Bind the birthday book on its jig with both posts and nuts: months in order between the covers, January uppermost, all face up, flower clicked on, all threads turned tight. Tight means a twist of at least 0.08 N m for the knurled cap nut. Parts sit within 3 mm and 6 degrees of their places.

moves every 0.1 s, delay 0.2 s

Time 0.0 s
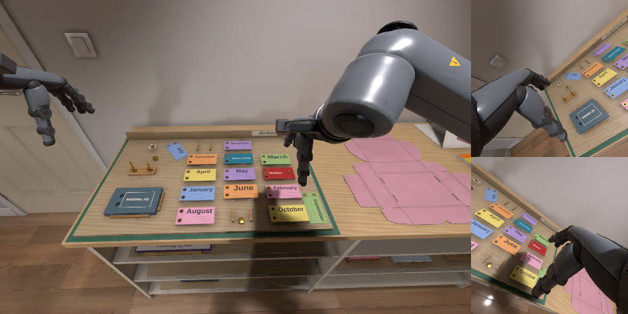C543 R535576333500600501503499600096t517487622i529606624m506607625r482607621e617551280 L412558343500600501497501400096t517513622i529394623m506393625r482393621e375566256

hold
R500497500 L500497500
R500490500e500491500 L500490500e500490500
R500482500e500481500 L500482500e500482500
R500478499e500478500 L500478499e500478500
R500479499e500480500 L500479499e500480500
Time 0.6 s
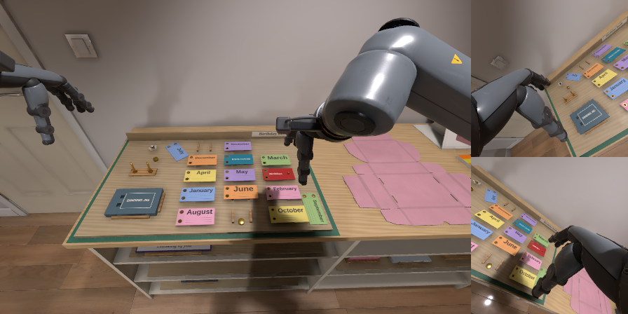C543 R535575333500600501503499600096t517487622i529606624m506607625r482607621e617552279 L412557343500600501497501400096t517513622i529394623m506393625r482393621e375567256

R500483500e500482499 L500483500e500483499
hold
R500499500 L500499500
hold
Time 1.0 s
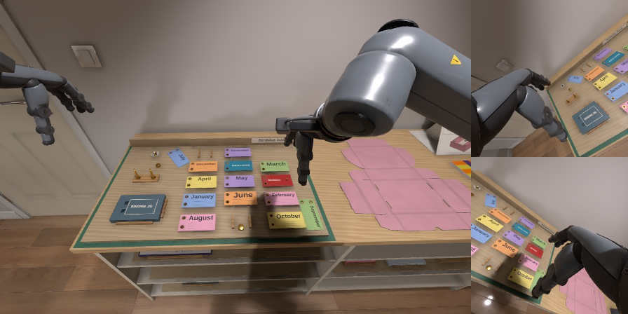C543 R535575333500600501503499600096t517487622i529606623m506607625r482607621e616551280 L412557343500600501497501400096t517513622i529394623m506393625r482393621e375567257

hold
hold
hold
B500500504
B500500511
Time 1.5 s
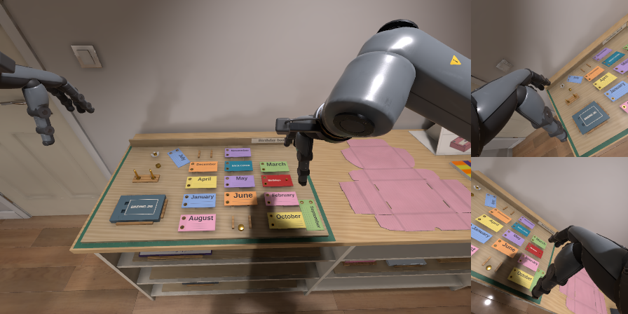C543 R535575333500600501503499600096t517487622i529606623m506607625r482607621e617550280 L412557343500600501497501400096t517513622i529394623m506393625r482393621e375566256

B500500521
B500500530
L498500499 B500500538
R498499500 B500500545
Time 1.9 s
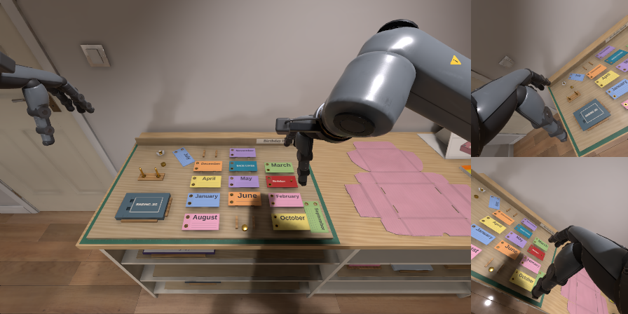C543 R535575333500600501503499600096t517487622i529606623m506607625r482607621e617550278 L411557343500600501497501400096t517513622i529394623m506393625r482393621e376566258

B500500551
B500500558
B500500564
L499500499 B500500569
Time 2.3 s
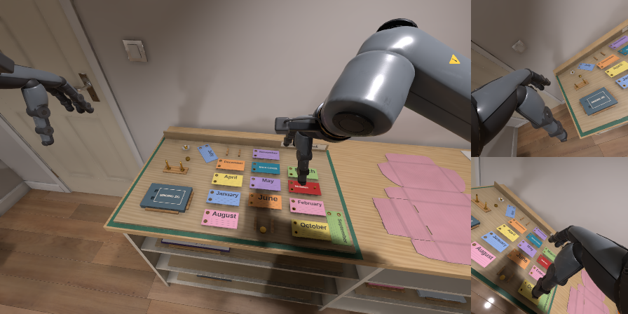C543 R534575333500600501503499600096t517487622i529606623m506607625r482607621e616550280 L411557342500600501497501400096t517513622i529394623m506393625r482393621e375566256

B500500573
R499500500 B500500577
B500500580
B500500583
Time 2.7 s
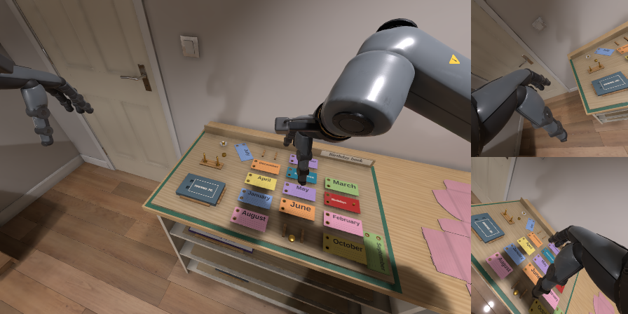C543 R534575333500600500503500600096t517487622i529606623m506607625r482607621e616550280 L411557342500600500497500400096t517513622i529394623m506393625r482393621e375566256

B500500584
B500500584
B500500582
B500500581
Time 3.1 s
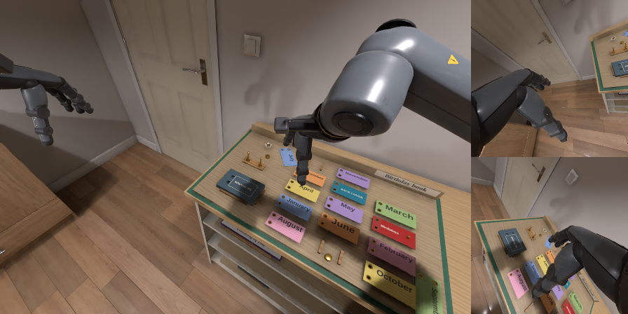C543 R534575333500600500503500600096t517487622i529606623m506607625r482607621e618550276 L411557342500600501497501400096t517513622i529394623m506393625r482393621e377566260

B500500578
B500500575
B500500570
B500500565
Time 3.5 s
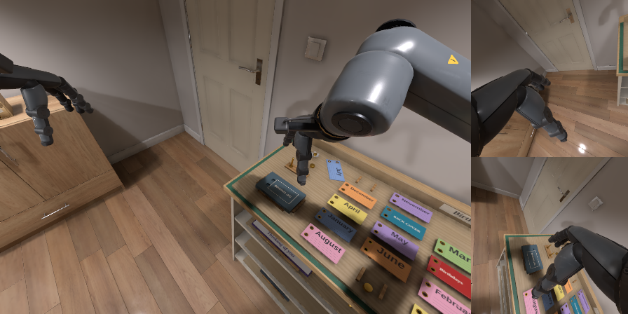C543 R534575333500600500503500600096t517487622i529606623m506607625r482607621e618550277 L411557342500600501497501400096t517513622i529394623m506393625r482393621e377566260

B500500559
R501500499 B500500552
L501499500 B500500545
B500500537
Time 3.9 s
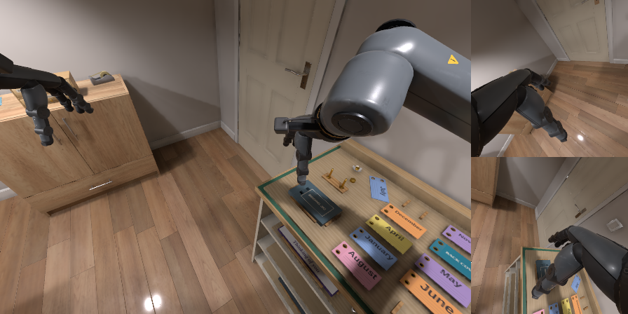C543 R534575333500600500503500600096t517487622i529606623m506607625r482607621e618550278 L411557342500600501497501400096t517513622i529394623m506393625r482393621e376566259

R501500500 B500500529
R502500500 L501500500 B500500521
B500500513
L502500501 B501500505
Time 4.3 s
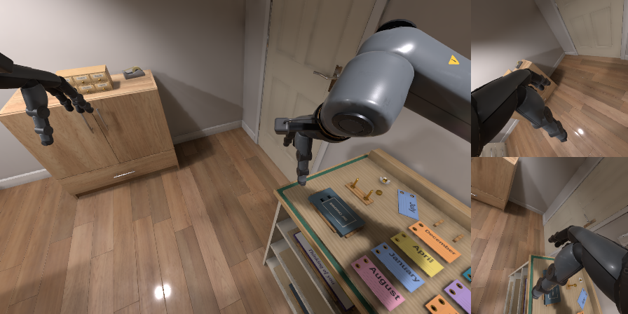C543 R535575333500600500503500600096t517487622i529606623m506607625r482607621e617550279 L411557342501600501497501400096t517513622i529394623m506393625r482393621e376566257

B509500500
B522500499
B537500499
B548500499
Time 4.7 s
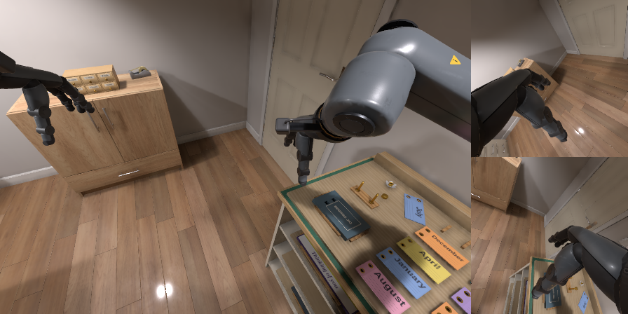C543 R535575334500600501503499600096t517487622i529606623m506607625r482607621e616550280 L412557343500600501497501400096t517513622i529394623m506393625r482393621e375566257

B556500499
B559500500
B558500500
B552500500
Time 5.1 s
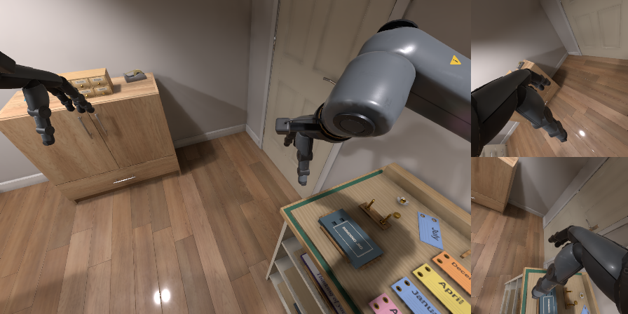C543 R535575333500600500503500600096t517487622i529606623m506607625r482607621e616550276 L412557343500600501497501400096t517513622i529394623m506393625r482393621e375566253

B543500500
B530500500
B516500500
B504500497
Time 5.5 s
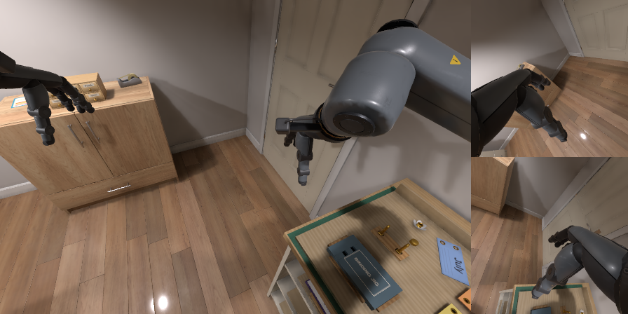C543 R535575333500600500503500600096t517487622i529606623m506607625r482607621e616550277 L412558342500600500497500400096t517513622i529394623m506393625r482393621e375566254

B499500490
B499500479
R502500500 B500500467
L502501504 B500500457
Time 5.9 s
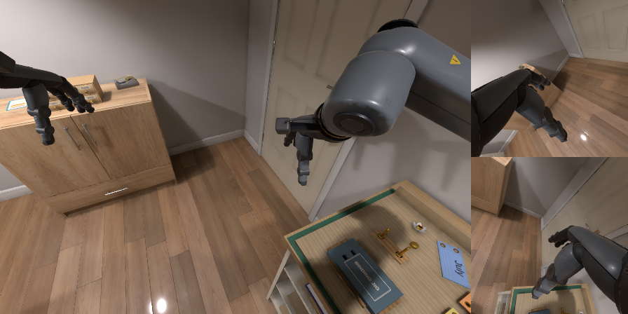C543 R535575333500600501503499600096t517487622i529606623m506607625r482607621e616550281 L412557343500600501497501400096t517513622i529394623m506393625r482393621e375566256

L503501503 B500500448
B500500441
L501498498 B500500435
B500500430
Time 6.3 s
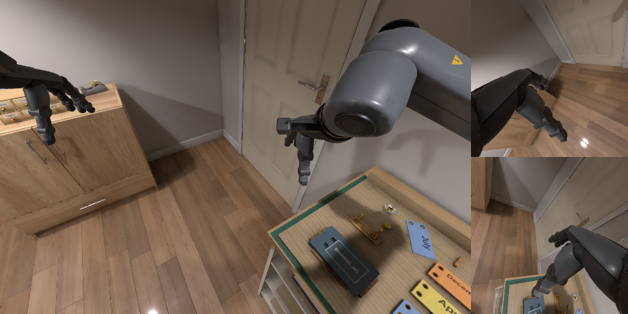C543 R535575333500600500503500600096t517487622i529606623m506607625r482607621e615550281 L412558343501600500497500400096t517513622i529394623m506393625r482393621e375566253

R501500500 B500500425
B500500421
L501500500 B500500419
B500500419
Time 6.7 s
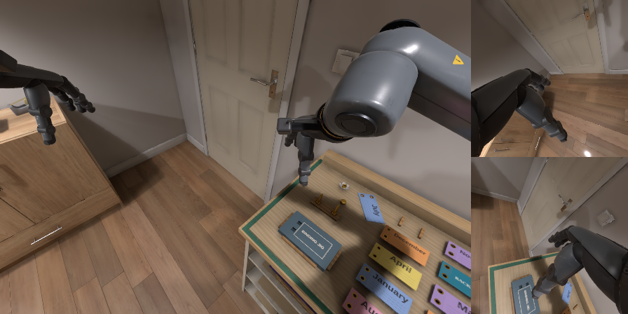C543 R535575333500600500503500600096t517487622i529606623m506607625r482607621e615550282 L412557343500600501497501400096t517513622i529394623m506393625r482393621e375566253

B500500421
B500500423
B500500428
B500500433
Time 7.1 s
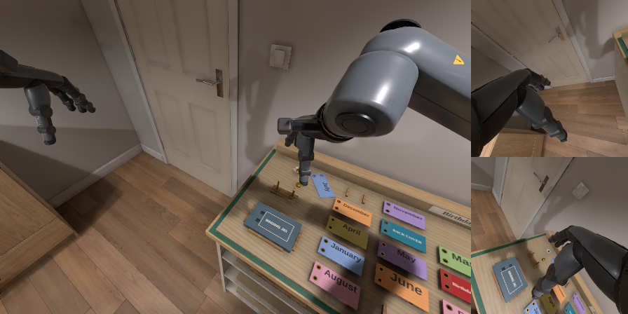C543 R535575333500600500503500600096t517487622i529606623m506607625r482607621e617550279 L412557343500600500497501400096t517513622i529394623m506393625r482393621e375566257

B500500440
B500500447
R499500500 B500500456
L499500499 B500500466
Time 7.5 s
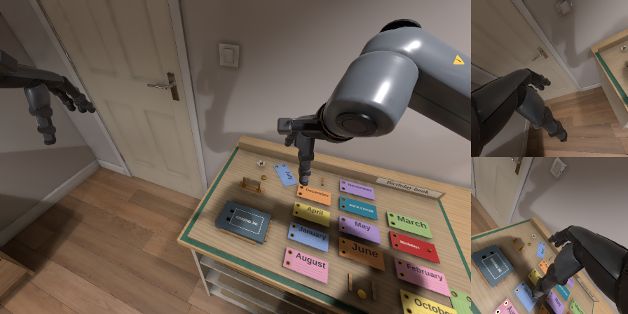C543 R535575333500600500503500600096t517487622i529606623m506607625r482607621e616550281 L412557343500600500497500400096t517513622i529394623m506393625r482393621e375566254

L498500499 B500500477
B500500487
R498499500 L498500499
hold
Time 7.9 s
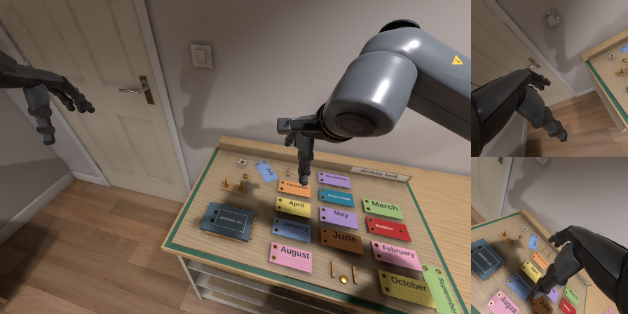C543 R535575333500600501503500600096t517487622i529606623m506607625r482607621e616550280 L412557343500600501497501400096t517513622i529394623m506393625r482393621e375566256

R499500500
hold
hold
hold
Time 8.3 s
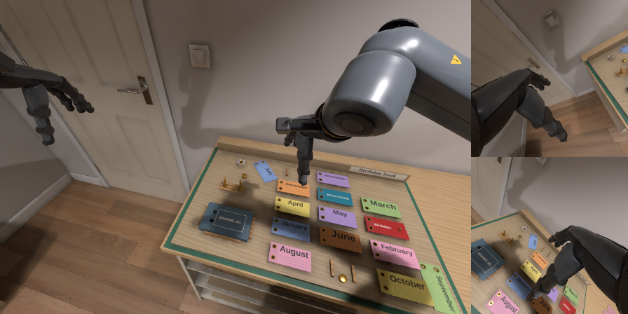C543 R535575333500600501503499600096t517487622i529606623m506607625r482607621e617550280 L412557343500600501497501400096t517513622i529394623m506393625r482393621e376566257

Lm500504500
Lm500524498r501516502
Lm500551481r504543493
Li500501500m500556457r505563466
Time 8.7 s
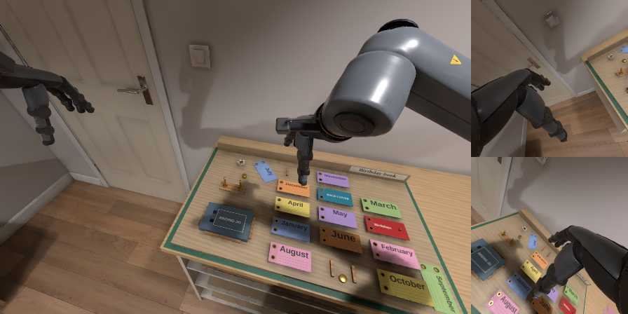C543 R535575333500600501503499600096t517487622i529606623m506607625r482607621e617550280 L412557343500600501497501400096t517513622i529394623m506395625r482393621e375566257

Lm500537456r503550448
Lm500515471r501525457
hold
Lm500501495r500501493
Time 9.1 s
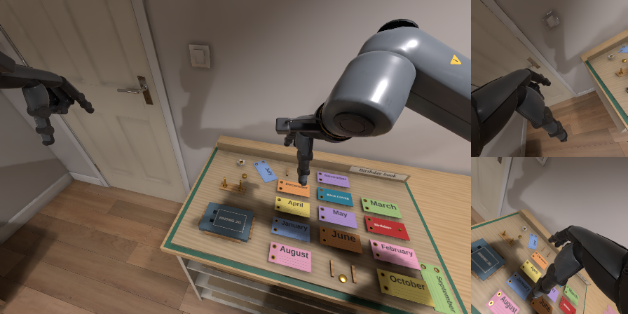C543 R535575333500600501503499600096t517487622i529606623m506607625r482607621e617550280 L412557343500600501497501400072t517513622i529395624m506454583r487459582e375566256

Lm500500496r500500495
hold
Rr501485501
Rr504457493
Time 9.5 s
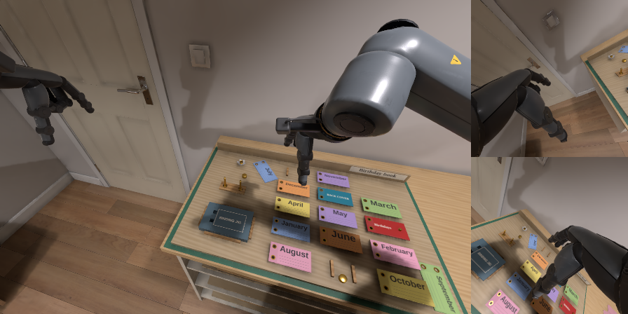C543 R535575333500600501503499600096t517487622i529606623m506607625r482607621e617550280 L412557343500600501497501400071t517513622i529395624m506456575r487460568e375566256

Rr505437466
Rr503449449
Rr501475456
hold
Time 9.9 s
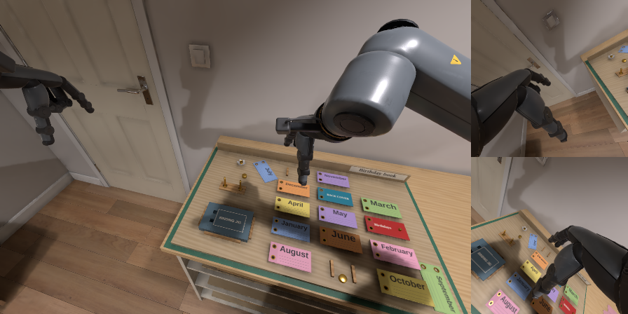C543 R535575333500600501503499600096t517487622i529606623m506607625r487552604e617550280 L412557343500600501497501400071t517513622i529395624m506456575r487460567e375566256

Rr500500491
Rt500501501i500499501m500498500 Lt500498500i499504501
R504503502t500507502i499493501m500493500 L505504502500501500500t500493502i499512502
R509508504t500511502i499489501m500488500 L512509504500503500500t500488502i498516501
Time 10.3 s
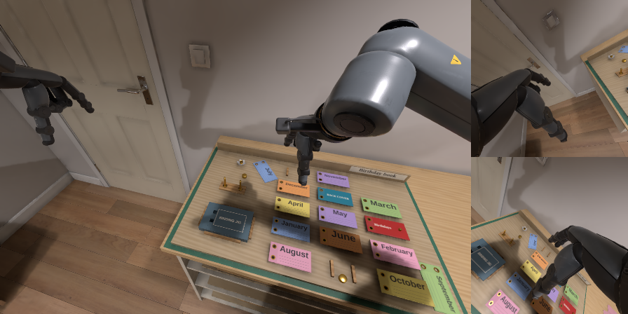C543 R535575333500600501503499600096t517487622i529606624m506607625r487540569e617550280 L412557343500600501497501400071t517513622i529395624m506456575r487460567e375566257

R516516508500501500500t500510501i499486501m500488500 L520516508500507500500t500486501i499514500
R523523512500503500500t500511500i499488500m500488500 L528521511500510500500i499511500
R528527514500503500500t500510500i500495500m500495500 L532525513500512500500i499511500
R529528515500503500500t500504500i500496500m500495500 L534526514500514500500t500496498i499513500
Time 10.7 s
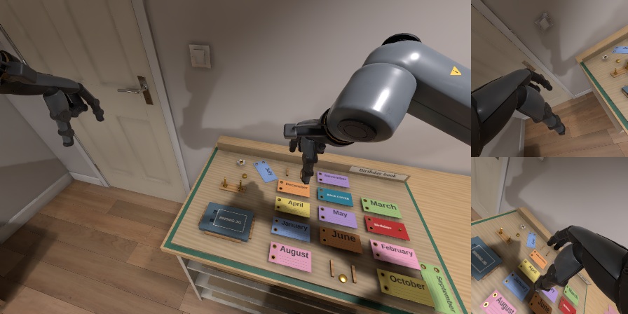C543 R540580336500600500505500600079t517498624i528593625m506595625r487540567e619551276 L418562345500600500490500400049t517500625i527412625m506456575r487460567e376567258

R529528515500504500500t500502500i500499500m500499500 L534527514501516499500t500491500i499512500
R529529515500504500500t500509500i500494500m500494500r500500498 L534527514501518499500t500487500i499512500
R529529515500504500500t500501500i500501500m500499500r500500499 L533527514500519500500t500488500i499512500
R529528515500504500500t500510500i500495500m500494500r500500498 L533526513500519500500t500490500i500505500
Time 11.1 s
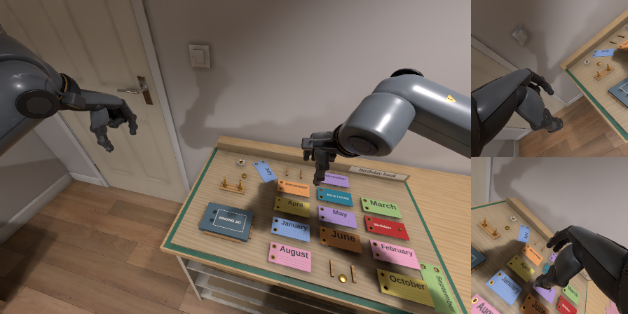C543 R553592342500600500510500599068t517504624i527588625m506589625r487540567e623552267 L432574351500600500468500405035t517492623i526426625m506456575r487460567e377568263

R529528515500505500500t500498500i500502500m500501500r500500501 L533526513500519499500t500492500i500505500
R529529515501505500500t500498500 L532526513501519499500t500491500
R529529515501504500500m500502500 L532525513501520499500t500490500i500503500
R529528515500504500500i500501500 L532525513500520500500t500495499i499508498r500500499
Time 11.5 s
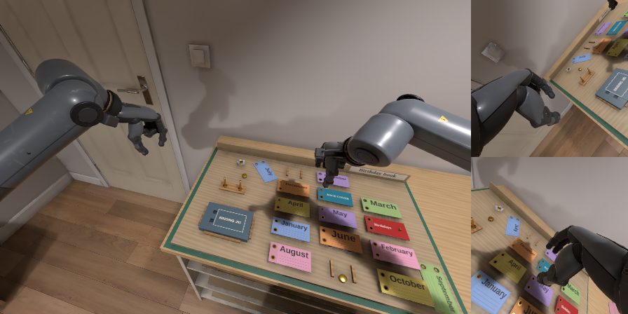C543 R566605349500600500517500599059t517510624i527585625m506586625r487540566e625553261 L447585357500600500443500418018t517480624i525435625m506456575r487460567e382573271

R529528515500504500500 L532525513500519500500t499500500i500501500
R529529515500504500500 L532526513500519499500t500497500i500499500
R528529514500503500500 L533526513500519499500t501490498i500507497m500500499
R527529514501503500500 L533526514501518500500t500499500i500498500m500501500
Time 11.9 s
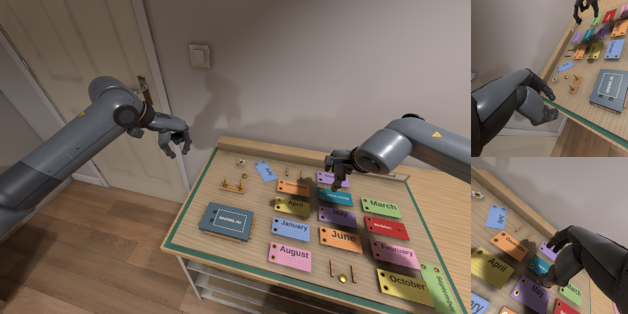C543 R577616355500600500522500598064t517507624i527587625m506587625r487540567e626556259 L459595362500600500423500436009t517474623i525440624m506456575r487460566e390579281

R521529511501503500500 L533526514501517500500t500499500i500501500
R515526507 L533527514501517500500t500494499i499505499m500500498r500499498
R509524504 L533527513500515500500t500501501i500498501m500499500r500500501
R505522503 L533528513500514500500t500501501i501496501m500500501r500500501
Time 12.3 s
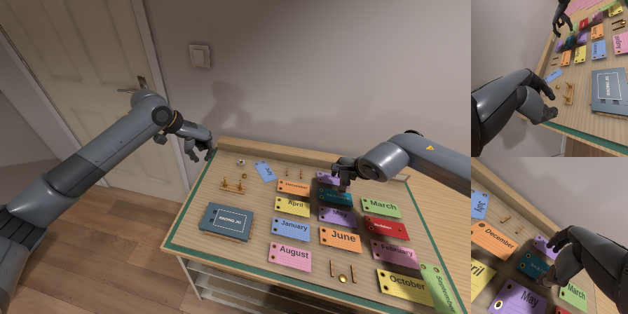C543 R589631361500600500526500596064t517507624i527587625m506587625r487540567e625561260 L476608369500600500407500462006t517470623i525439624m506457575r487460566e401583291

R502518501 L528528511501511499500
R501515500 L520528508501507499500m500500501
R500509499 L512525505501504500500
L506523502
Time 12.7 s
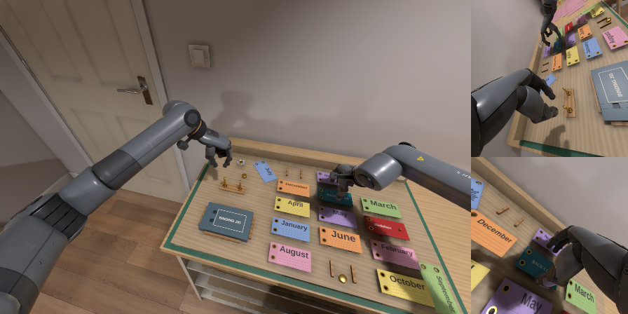C543 R591640361500600500526500597064t517507624i527587625m506587625r487540567e624566261 L489621374500600500402500481007t517470624i525437625m506457575r487460567e414585299

L503520501
L501517500
L500510500
R500500500
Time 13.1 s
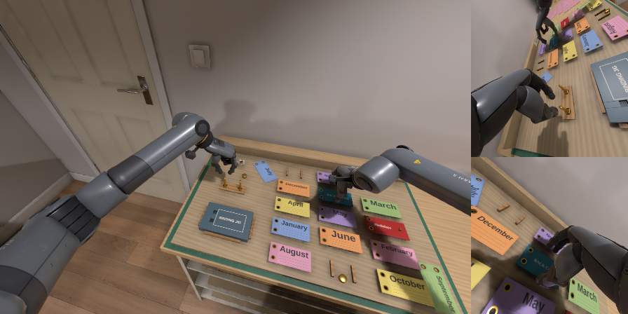C543 R591641361500600500526500597064t517507624i527587625m506587625r487540567e624567261 L492631375500600500401500483007t517470624i525437625m506456575r487460567e419588300

hold
hold
hold
L499507499
L499513498
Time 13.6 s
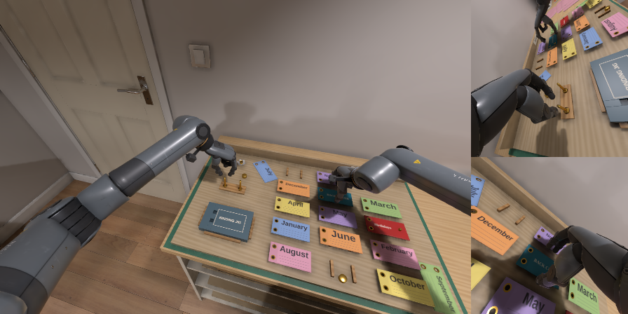C543 R591641361500600500526500597064t517507624i527587625m506587625r487540567e624567261 L491632375500600501401500483007t517470624i525437625m506456575r487460567e419589300

L500516498
L500515499
L500509499
hold
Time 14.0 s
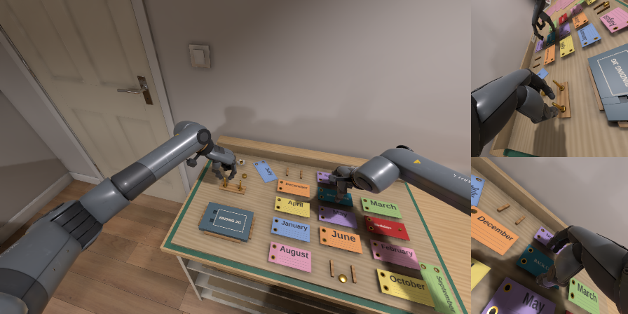C543 R591641361500600500526500597064t517507624i527587625m506587625r487540567e624567261 L491638375500600500401500483007t517470624i525437625m506456575r487460567e420591299

L500500500
Lt500496500i500503500
Lt500494500i500505500
Lt500494500
Lt500494500i500505500
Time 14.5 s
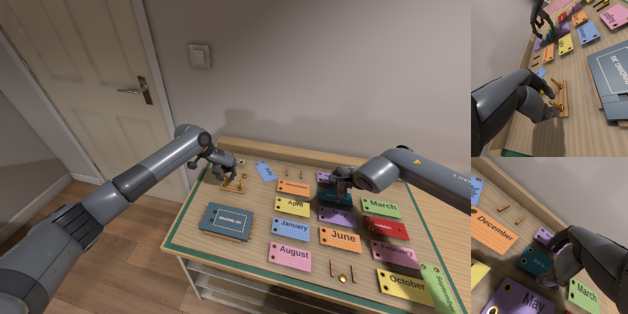C543 R591641362500600500526500597064t517507624i527587625m506587625r487540567e624567261 L491639375500600500401500483007t517470624i525437625m506456575r487460567e420592298

Lt500495500i500505500
Lt500495500i500505500
Lt500498499i500502499
Lt501494498i500505498m500500499r500500499
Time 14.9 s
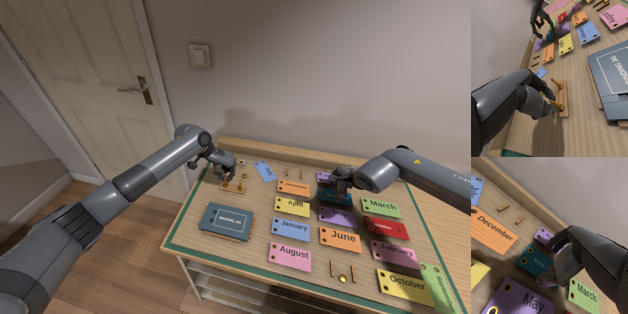C543 R591641361500600500526500597064t517507624i527587625m506587625r487540567e624567261 L491639375500600500401500483000t517463624i524443625m506456575r487460567e420592298

Lt501491496i499509496m500500497r500500497
Lt501489496i499511496
Lt502490497m500500497r500500497
Lm500500497r500500497
